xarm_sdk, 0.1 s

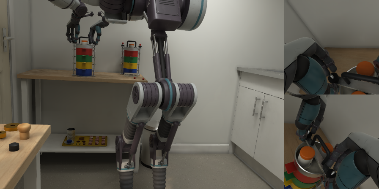R 685 228 1038, 0 10 -99, 85 52 5, 28, tips 22 34 153, 33 82 154, 9 83 154. L 699 375 1038, 9 -5 -100, -85 -53 -5, 28, tips 21 -34 153, 33 -83 154, 9 -83 154. Base. Camera -1094 407 1023, 93 -30 -20, -29 -95 7
right.set_servo_cartesian([684.8, 228.0, 1038.5, 177.1, -5.0, 121.9])
right.set_gripper_position(204)
right.move_thumb(21.6, 33.7, 152.7)
right.move_index(33.5, 82.3, 154.3)
right.move_middle(9.2, 82.9, 154.1)
left.set_servo_cartesian([699.0, 375.1, 1038.5, -177.1, -4.9, -58.4])
left.set_gripper_position(203)
left.move_thumb(20.7, -33.9, 152.8)
left.move_index(33.3, -82.9, 154.3)
left.move_middle(9.4, -82.6, 154.0)
base.move(0.0, 0.0, 0.0)

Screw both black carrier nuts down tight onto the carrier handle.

right.set_servo_cartesian([685.3, 227.6, 1038.0, 176.9, -5.0, 121.9])
right.set_gripper_position(180)
right.move_thumb(21.6, 35.7, 152.7)
right.move_index(33.5, 79.3, 154.3)
right.move_middle(9.2, 79.9, 154.1)
left.set_servo_cartesian([699.4, 374.7, 1038.1, -177.2, -4.8, -58.4])
left.set_gripper_position(174)
left.move_thumb(21.7, -36.9, 152.8)
left.move_index(33.3, -79.9, 154.3)
left.move_middle(9.4, -79.6, 154.0)
